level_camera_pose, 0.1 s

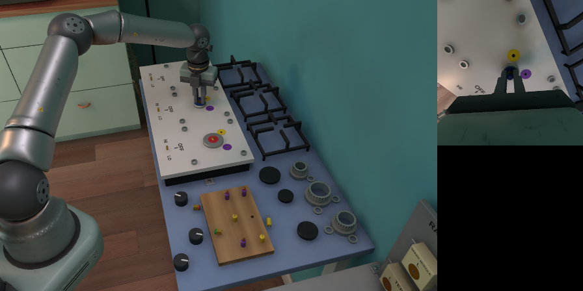R -64 771 1025, 0 100 0, 97 0 -25, 13. Base. Camera 854, 0 69 72, 100 0 0
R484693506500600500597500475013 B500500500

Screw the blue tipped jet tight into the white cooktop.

R484692507500600500575500434000
